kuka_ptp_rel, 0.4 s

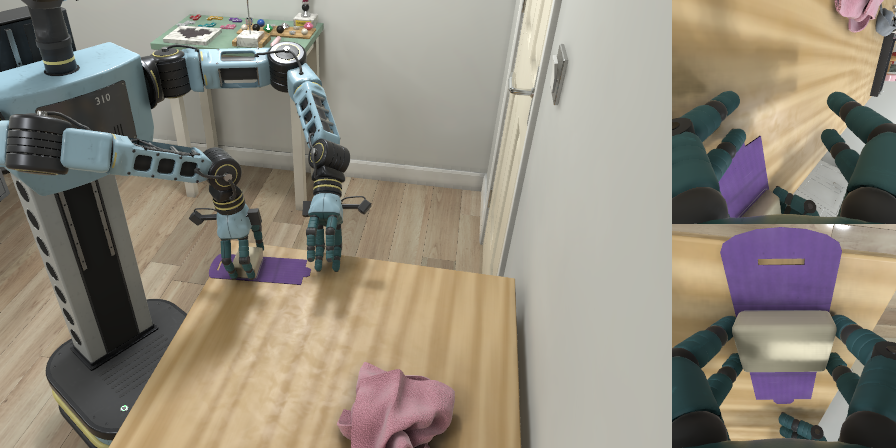R joints 109 -6 -120 76 112 -59 -52, 473 100 22, 12 9 -99, -58 81 1, 70, tips 19 -43 131, 19 44 131, -19 44 132, -19 -43 131. L joints 94 55 -111 89 -53 25 -49, 621 177 56, 50 -61 -61, 31 -54 79, 70, tips 19 43 131, 19 -44 131, -19 -43 131, -19 43 132. Torso joints 593. Base. Camera 1266 -488 815, -55 60 -59, 74 67 0

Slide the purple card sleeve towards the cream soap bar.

R: PTP_REL {A1 -0.05, A2 -0.01, A3 0.02, A4 -0.08, A5 0.00, A6 -0.04, A7 -0.05}
R: GRIP(55.8)
R: SET_thumb({thumb_x 0.0, thumb_y -6.0, thumb_z 0.8})
R: SET_index({index_x 0.0, index_y 9.5, index_z 1.2})
R: SET_middle({middle_x 0.0, middle_y 10.5, middle_z 1.2})
R: SET_ring({ring_x 0.0, ring_y -8.8, ring_z 1.1})
L: PTP_REL {A1 0.03, A2 -0.20, A3 -0.03, A4 -0.11, A5 -0.04, A6 -0.04, A7 0.15}
